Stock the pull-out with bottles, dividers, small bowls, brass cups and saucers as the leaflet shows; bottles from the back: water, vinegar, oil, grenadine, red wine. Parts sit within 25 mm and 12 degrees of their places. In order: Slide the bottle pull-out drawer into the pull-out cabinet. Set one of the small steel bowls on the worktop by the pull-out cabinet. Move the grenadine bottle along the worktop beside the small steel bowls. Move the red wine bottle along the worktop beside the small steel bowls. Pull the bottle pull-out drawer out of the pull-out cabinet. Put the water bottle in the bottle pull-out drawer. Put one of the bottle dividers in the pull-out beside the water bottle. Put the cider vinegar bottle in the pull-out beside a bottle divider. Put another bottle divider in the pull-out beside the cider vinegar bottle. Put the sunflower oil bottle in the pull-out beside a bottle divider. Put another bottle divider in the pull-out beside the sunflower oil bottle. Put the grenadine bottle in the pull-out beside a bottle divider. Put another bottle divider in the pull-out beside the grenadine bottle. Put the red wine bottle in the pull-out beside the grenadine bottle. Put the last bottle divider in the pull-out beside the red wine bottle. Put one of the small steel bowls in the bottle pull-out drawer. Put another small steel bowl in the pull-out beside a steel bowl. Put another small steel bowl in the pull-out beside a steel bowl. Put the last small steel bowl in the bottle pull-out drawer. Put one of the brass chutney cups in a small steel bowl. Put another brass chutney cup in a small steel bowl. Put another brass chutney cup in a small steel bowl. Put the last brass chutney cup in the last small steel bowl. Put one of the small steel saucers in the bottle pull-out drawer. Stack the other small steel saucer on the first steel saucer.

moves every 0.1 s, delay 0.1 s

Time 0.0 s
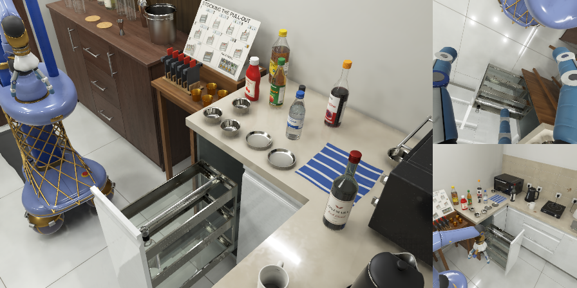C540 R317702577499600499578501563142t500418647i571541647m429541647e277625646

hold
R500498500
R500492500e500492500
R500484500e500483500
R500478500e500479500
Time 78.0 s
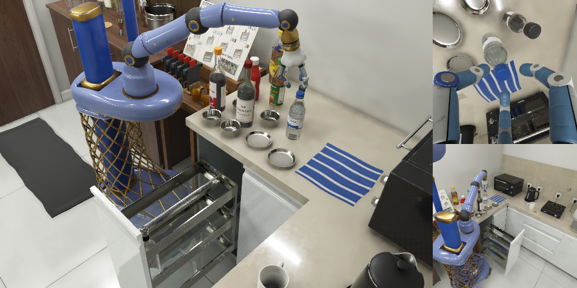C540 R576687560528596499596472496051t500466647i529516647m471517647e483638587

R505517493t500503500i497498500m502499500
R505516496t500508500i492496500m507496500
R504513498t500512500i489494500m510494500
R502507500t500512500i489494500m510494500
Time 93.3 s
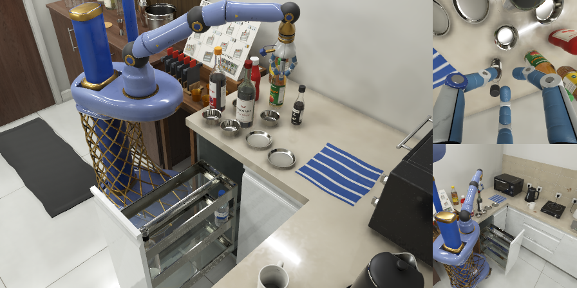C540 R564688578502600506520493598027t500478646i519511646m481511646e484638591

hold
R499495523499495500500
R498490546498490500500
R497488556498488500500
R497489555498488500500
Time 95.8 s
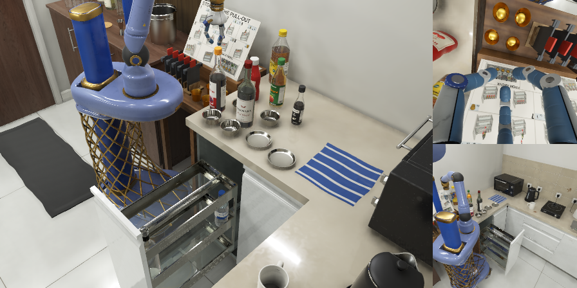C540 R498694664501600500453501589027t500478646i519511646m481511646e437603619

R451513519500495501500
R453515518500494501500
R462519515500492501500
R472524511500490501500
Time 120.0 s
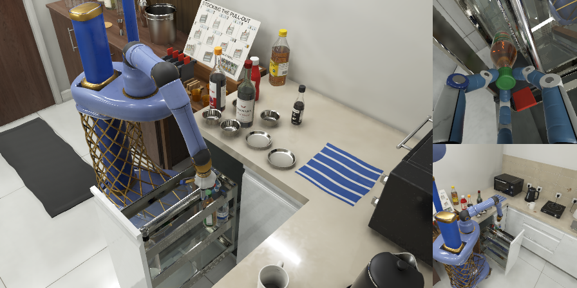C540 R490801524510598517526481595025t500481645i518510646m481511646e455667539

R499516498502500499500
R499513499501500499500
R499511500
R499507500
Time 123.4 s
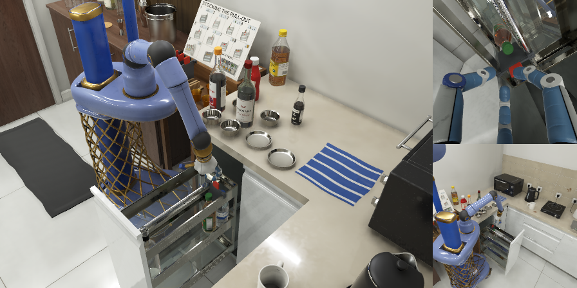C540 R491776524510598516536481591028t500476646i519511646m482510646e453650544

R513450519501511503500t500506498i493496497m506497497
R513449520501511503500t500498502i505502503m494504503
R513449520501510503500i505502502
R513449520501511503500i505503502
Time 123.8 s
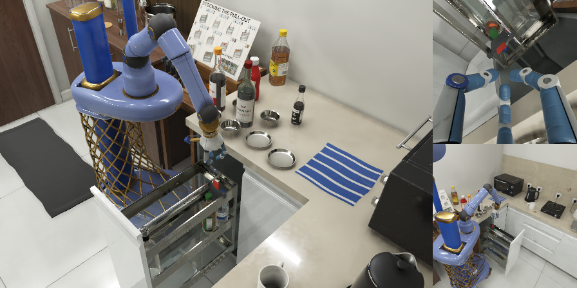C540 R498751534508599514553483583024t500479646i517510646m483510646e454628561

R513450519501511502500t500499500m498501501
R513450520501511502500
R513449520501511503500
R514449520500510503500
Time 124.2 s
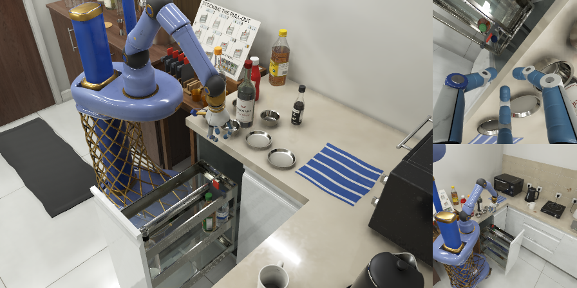C540 R503732541508599513565485574027t500478646i519511646m481511647e451619571

R513450519500510502500
R513450519501511502500
R513449519501511503500
R514449520500511503500
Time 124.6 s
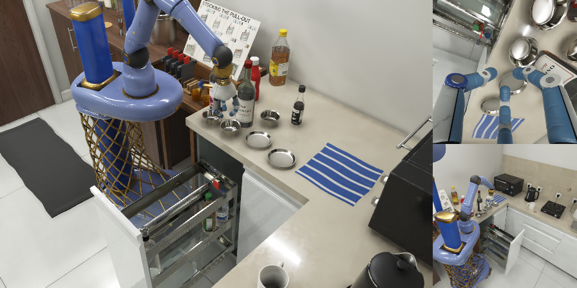C540 R509707550506599511578488561027t500478646i519511646m481511647e446609586

R514450520500511502500
R513450520501511502500
R513450519501511502500
R513450519500510502500
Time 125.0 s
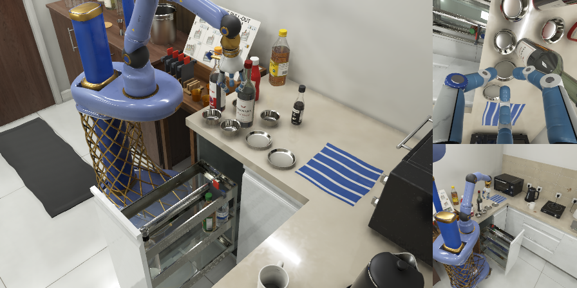C540 R515684559506599510588490547028t500478646i519511646m481511647e443606593

R513451521500510502500
R512457525500512502500
R510468531500513502500
R507480539500514503500
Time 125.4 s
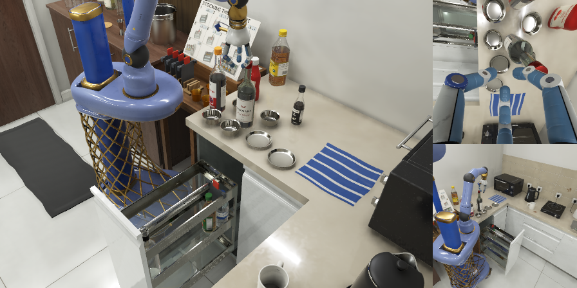C540 R520667568505600508594493533028t500478646i519511646m481511647e443606597

R505491547499515503500
R503498552499516502500
R502502555499516502500
R501504555499516502500
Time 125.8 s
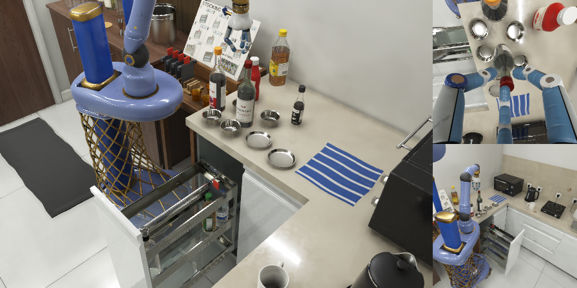C540 R522664589503600505599496510028t500478646i519511646m481511647e441604603

R502505555499516502500
R499505554500516502500
R494508551500515501500
R486513547500513501500
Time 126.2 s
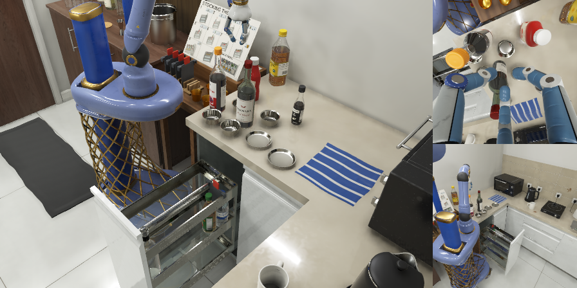C540 R522667613502600503599499486028t500478646i519511646m481511647e440603609

R478518542500512501500
R472521538500511501500
R468523536500510501500
R466524535500509500500
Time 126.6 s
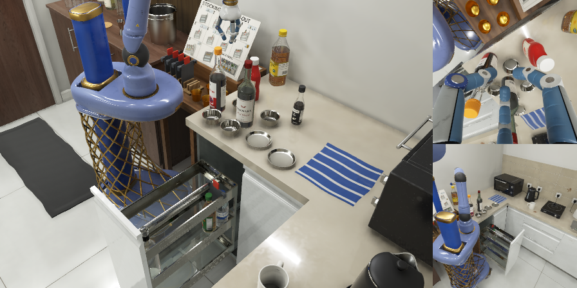C540 R510677633501600501594500467028t500478646i519511646m481511647e432601614

R466525535500509500500
R466525535500509501500
R466525535501509501500
R466525535501509501500
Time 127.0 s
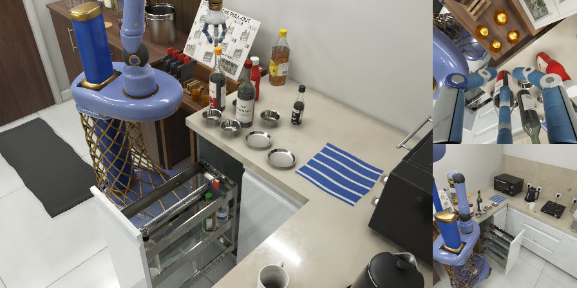C540 R497687647501600500590499455028t500478646i519511646m481511647e427601615

R465525535500509501500
R466525535500509501500
R466525535500509500500
R466525535501509500500
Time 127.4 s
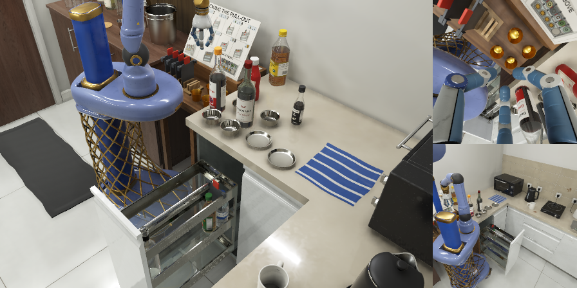C540 R483698663501600500582499443028t500478646i519511646m481511647e425600617

R466525535501509501500
R469525532500509501500
R473525528500508500500
R479522522501506500500
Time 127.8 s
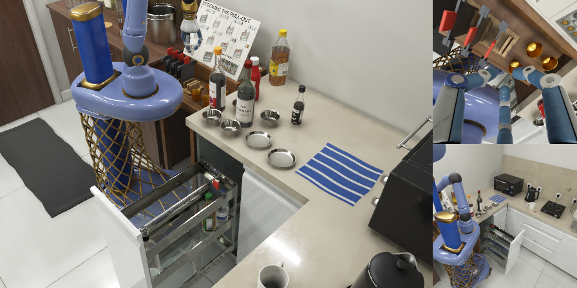C540 R469710678501600499574499433028t500478646i519511646m481511647e430602622

R487518514
R494512507501502501500
R498505502
hold
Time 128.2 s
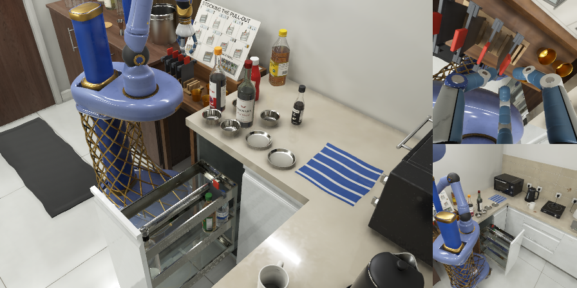C540 R464717683500600500570500429028t500478646i519511646m481511647e436603626

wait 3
R500500500
hold
hold
R501504500
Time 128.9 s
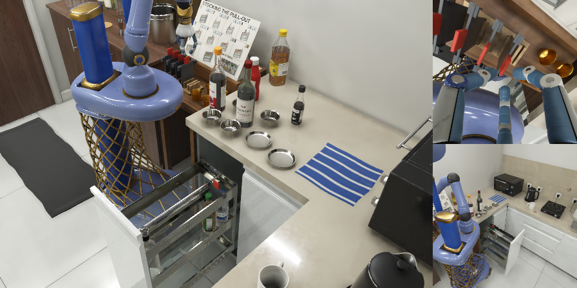C540 R464717683500600500570500429028t500478646i519511646m481511647e436603626

R502509501
R503515501
R503518501t500502500i498499500m503498500
R501517500t500505500i496498500m505497500
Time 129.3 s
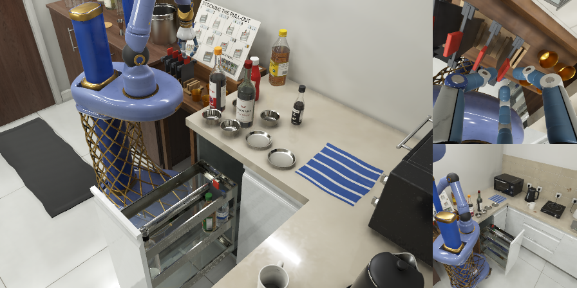C540 R465722684500600500570500429027t500478646i519511646m481511647e439605628

R499514500i496498500
R499507499t500505500i496498500m505497500
R500502499t500505500i496497500m505497500
Rt500505500i496497500m505497500
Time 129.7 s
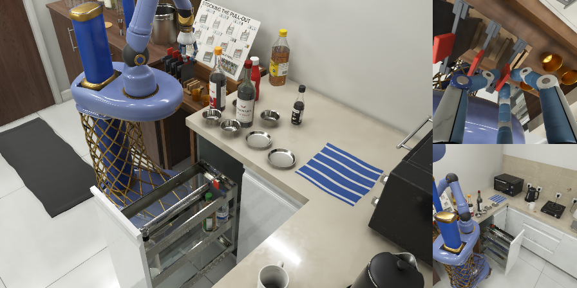C540 R465726684500600500570500429014t500485646i514508647m488507647e443606631

Rt500505500i496497500m505497499
Rt500499500i496498500m501499499
Rt500499500i495497500
Ri495497500
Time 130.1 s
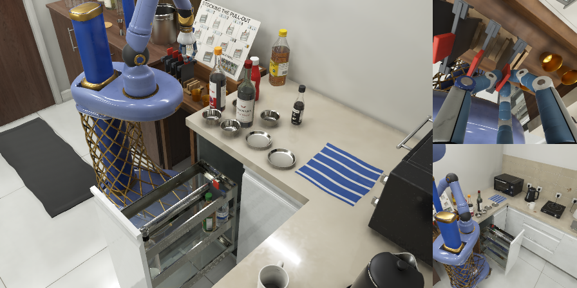C540 R465726684500600500570500429009t500486647i510506647m490506647e443606631

Ri495497499
R500499500t500503499i497498498m502499499
R500495500t500508496i491494494m508495495
R500490500t500513493i486491490m514492491
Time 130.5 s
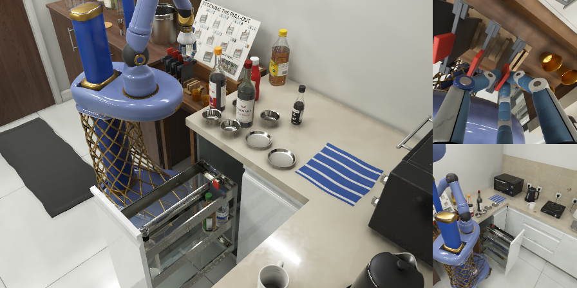C540 R465726684500600500570500429006t500486647i506505647m491506646e443606631

R500481500500499500500t500514493i486490489m514492491
R501474499i487491490
R502472494500497500500m513492492
R505473487500494500500
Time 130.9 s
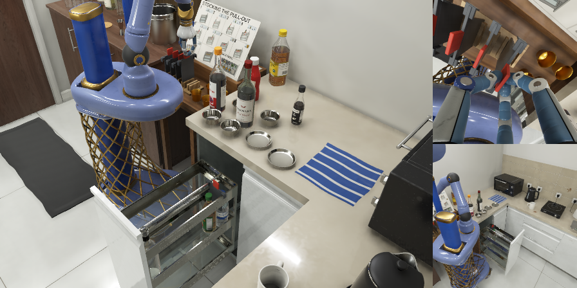C540 R465716683500600501572500431002t500488646i505504645m493504644e435603626

R510477476500491500500
R514483466500489500500
R517486458499488500500
R519487454499488500500
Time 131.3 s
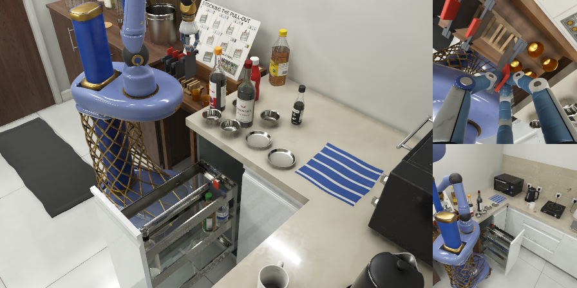C540 R470708671500600501581500441002t500488646i505504645m494504645e427601620

R519487452499488500500
R520487451499488500500
R520487451499488500500
R519487451499488500500
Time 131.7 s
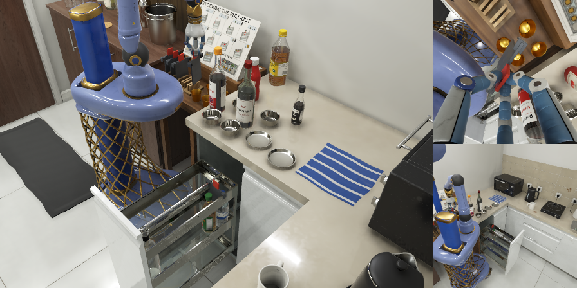C540 R478702650500600501590500457001t500488646i505504645m494504645e417600616

R515488450499487499500
R511489450499486499500
R505491449499484500500
R500492448498483500500
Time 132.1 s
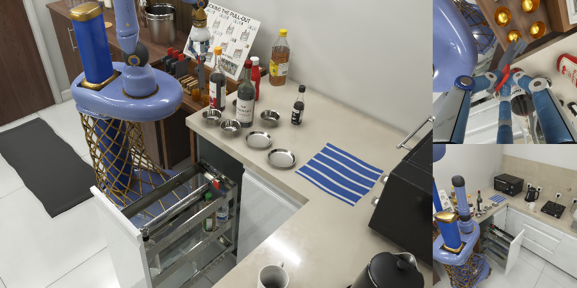C540 R483697628500600501597500476001t500488646i505504645m494504645e411600614

R497492447498482499500
R496493447499482500500
R495493447499482500500
R495493446498482500500
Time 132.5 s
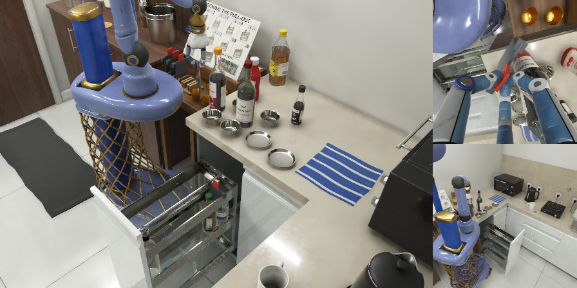C540 R481693603500600502600499507001t500488646i505504645m494504645e406600612

R495494447498482500500
R497498449498483500500
R498506451498485500500
R500515454498487500500
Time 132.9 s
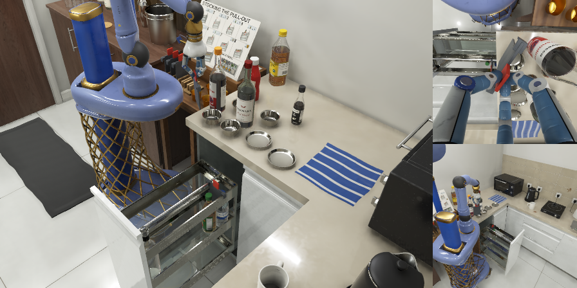C540 R479692583501600501595499530001t500488646i505504645m494504645e407600611

R503526458499489500500
R505534462499491500500
R506539464498492500500
R506541465498493500500t500513493i488491491
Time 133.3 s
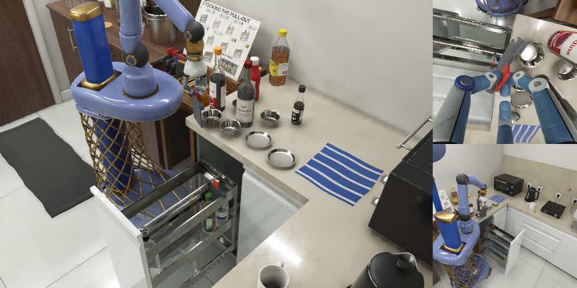C540 R480707564500600502589499546001t500488646i505504645m494504645e426601605

R506541464498493500500
R506542464498493500500e549515481
R506542465499493500500e546519477
R506542465499493499500e540522472
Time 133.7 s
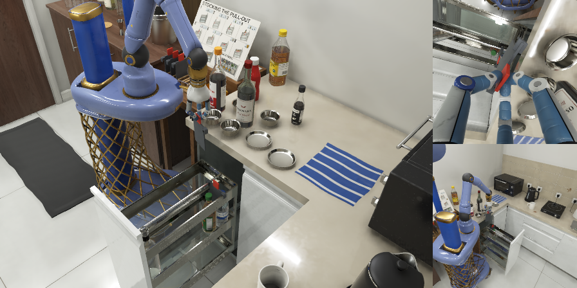C540 R482722551500600501584500555001t500488646i505504645m494504645e442605599

R506542465499493499500
R505541465498493500500
R506542466498493500500
R506542467499493499500
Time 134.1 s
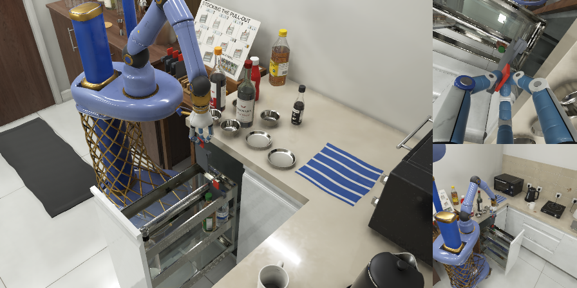C540 R485743533499600501576500564001t500488646i505504645m494504645e461619581

R505540471499494499500
R503537477499495499500
R502530486499497499500
R501521492
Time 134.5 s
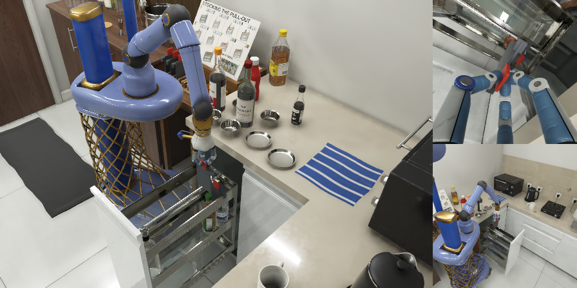C540 R486757524500600501572500570001t500488646i505504645m494504644e465629570

R501511497499499500500
hold
hold
hold
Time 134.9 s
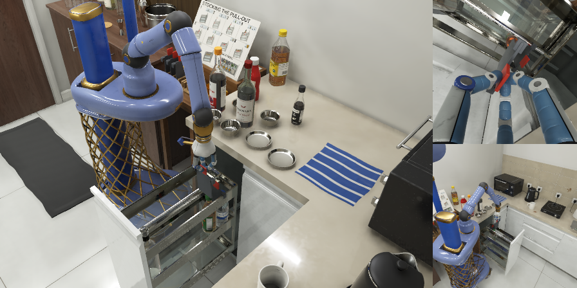C540 R487761522500600500571500571001t500488646i505504645m494504645e466634566

R499504500
R498511500
R498521500
R499531500
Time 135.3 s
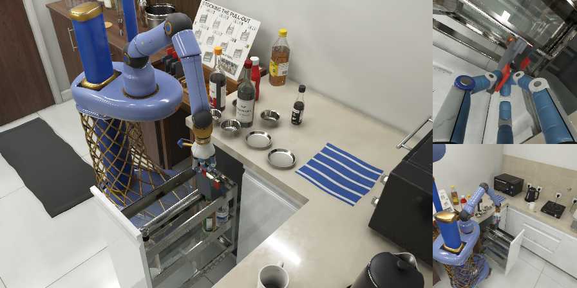C540 R486765522500600500571500571001t500488646i505504645m494504645e467635565

R499538500e509527486
R500540500e510530486
R502539502e508529487
R503537503e507529488
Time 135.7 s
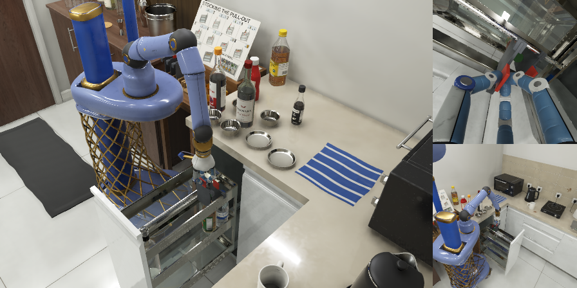C540 R487784522500600500571500571001t500488646i505504645m494504644e471650558

R502532504e506526491
R501526503e504521493
R500519501i488491492e502516495
R500513501i486491490
